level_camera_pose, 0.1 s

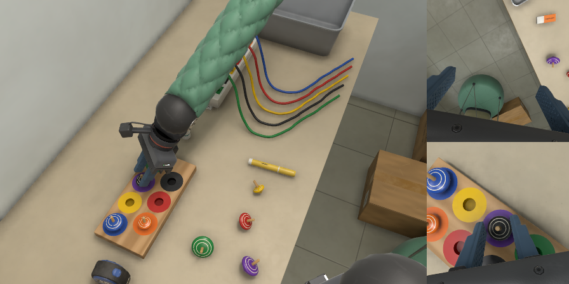R -178 794 487, -47 86 -19, -39 0 92, 33. L 143 546 77, 0 100 0, -39 0 92, 110. Camera 849, -1 81 59, 100 1 0
R455698372453586481461500592033 L536636269500600500461500592110

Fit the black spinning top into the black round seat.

R456698372453586481461500592001 L536636269500600500462500592110
